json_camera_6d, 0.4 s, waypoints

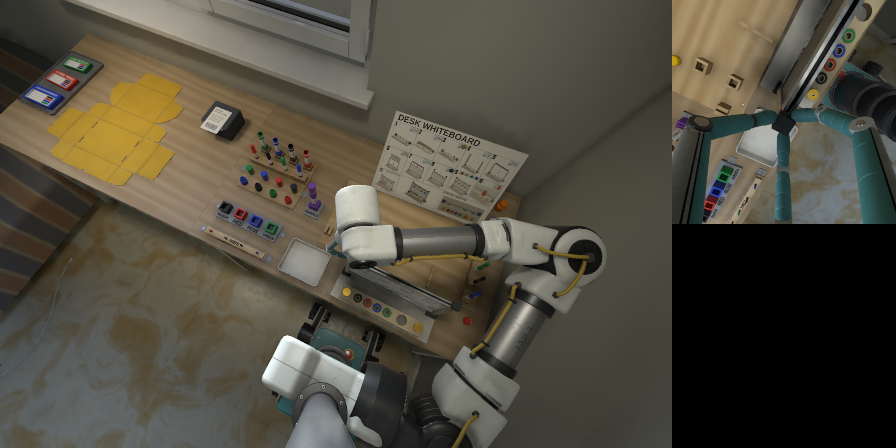R 40 84 800, 1 37 93, -45 83 -33, 19, tips 0 -15 200, 15 8 200, -15 8 200. Base. Camera 1015, 0 -36 -93
{"arm": {"position": [0.040, 0.084, 0.800], "rotation": [0.894, 0.414, -0.172, -0.448, 0.830, -0.333], "gripper": 0.019, "thumb": [0.000, -0.015, 0.200], "index": [0.015, 0.008, 0.200], "middle": [-0.015, 0.008, 0.200]}, "base": [0.000, 0.000, 0.000]}

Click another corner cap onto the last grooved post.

{"arm": {"position": [0.039, 0.085, 0.800], "rotation": [0.894, 0.415, -0.170, -0.448, 0.829, -0.334], "gripper": 0.005, "thumb": [0.000, -0.011, 0.199], "index": [0.002, 0.003, 0.197], "middle": [-0.003, 0.003, 0.196]}, "base": [0.000, 0.000, 0.000]}
